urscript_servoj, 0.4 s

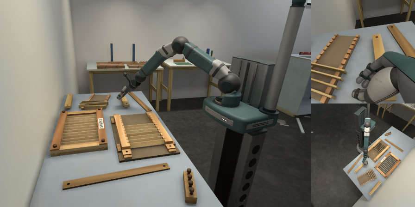R joints 57 54 82 2 79, 484 -596 91, 74 -6 -67, -39 -85 -35, 13, tips 16 33 125, 22 60 126, 4 62 126. Torso joints 681. Base. Camera 874 774 617, -42 -83 -37, -90 43 5
servoj([1.0021, 0.9485, 1.4322, 0.0355, 1.3872])
rq_move(220)
set_thumb([0.016, 0.033, 0.125])
set_index([0.022, 0.060, 0.126])
set_middle([0.004, 0.062, 0.126])
set_torso([0.681])
set_base([0.000, 0.000, 0.0000])

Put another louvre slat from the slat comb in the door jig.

servoj([1.0626, 1.1946, 0.9370, 0.2559, 1.3219])
set_index([0.021, 0.061, 0.126])
set_base([0.000, 0.000, 0.0003])
